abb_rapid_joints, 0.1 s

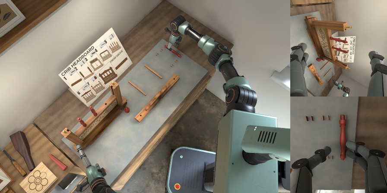R joints 15 62 49 61 -84 83, 383 -720 85, 2 3 -100, -49 -87 -3, 32, tips 0 -25 146, 12 24 147, -12 24 147. L joints 44 1 100 37 -98 156, 660 105 401, 57 -58 -58, 41 -41 82, 126, tips 0 75 145, 12 -74 147, -12 -74 147. Torso joints 797. Base. Camera 399 171 1415, 7 -36 -93, -98 -19 0
T_ROB_R: MoveAbsJ [15.3,62.0,48.7,60.6,-84.1,83.1], vmax, fine, tool0;
T_ROB_R: g_MoveTo 31.5;
T_ROB_R: Set_thumb [0.0,-24.8,145.6];
T_ROB_R: Set_index [11.5,23.8,146.6];
T_ROB_R: Set_middle [-11.5,23.8,146.6];
T_ROB_L: MoveAbsJ [44.2,1.1,100.3,37.2,-97.6,155.7], vmax, fine, tool0;
T_ROB_L: g_MoveTo 126.1;
T_ROB_L: Set_thumb [0.0,75.2,145.5];
T_ROB_L: Set_index [11.5,-74.1,146.6];
T_ROB_L: Set_middle [-11.5,-74.2,146.6];
Set_torso [796.8];
Set_base [0.0,0.0,0.0];

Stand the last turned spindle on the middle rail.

T_ROB_R: MoveAbsJ [16.0,61.4,46.9,58.3,-83.6,82.6], vmax, fine, tool0;
T_ROB_R: g_MoveTo 31.3;
T_ROB_R: Set_thumb [0.0,-24.5,145.1];
T_ROB_R: Set_index [11.5,23.2,146.7];
T_ROB_R: Set_middle [-11.5,23.2,146.7];
T_ROB_L: Set_thumb [0.0,75.1,145.5];
T_ROB_L: Set_index [11.5,-74.1,146.7];
T_ROB_L: Set_middle [-11.5,-74.1,146.7];
Set_base [0.1,-0.1,0.0];
